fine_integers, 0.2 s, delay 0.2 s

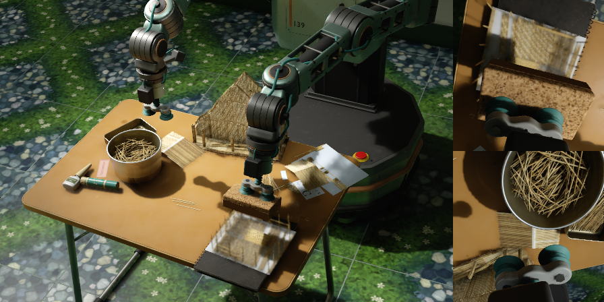R 665 -198 145, 1 0 -100, 0 -100 0, 40. L 801 127 114, 32 0 -95, 0 -100 0, 0. Camera 1853 678 1193, -67 -39 -63, -46 89 -6
66463,-19800,14503,31375,6,98,4000,80133,12731,11422,30972,5,5082,0

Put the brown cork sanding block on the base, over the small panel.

66476,-19803,14483,31374,8,83,4000,81118,13649,10801,30973,-48,5305,0
